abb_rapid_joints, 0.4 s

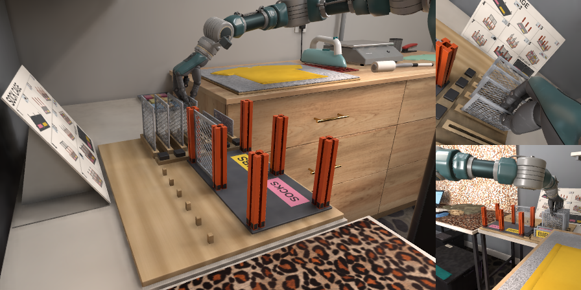R joints 60 75 -69 80 71 -44 20, 586 -491 155, 3 -1 -100, 99 -16 3, 1, tips 15 35 125, 24 52 126, 6 52 126, -10 40 66, -22 39 59. Torso joints 668. Base. Camera 1011 380 401, -48 -79 -39, -85 52 -1
MoveAbsJ [59.9,74.8,-68.5,80.3,70.7,-43.8,20.3], vmax, fine, tool0;
g_MoveTo 1.4;
Set_thumb [14.8,35.4,124.6];
Set_index [24.0,51.5,125.7];
Set_middle [6.4,52.1,126.0];
Set_ring [-9.9,40.0,66.1];
Set_little [-21.5,39.4,59.4];
Set_torso [667.6];
Set_base [0.0,0.0,0.0];

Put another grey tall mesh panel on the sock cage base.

MoveAbsJ [60.7,75.5,-67.9,81.1,71.2,-45.2,20.0], vmax, fine, tool0;
g_MoveTo 0.1;
Set_thumb [21.7,79.8,97.8];
Set_index [17.5,29.8,113.8];
Set_middle [4.3,29.7,110.9];
Set_ring [-9.9,40.0,62.0];
Set_little [-20.4,39.4,56.0];
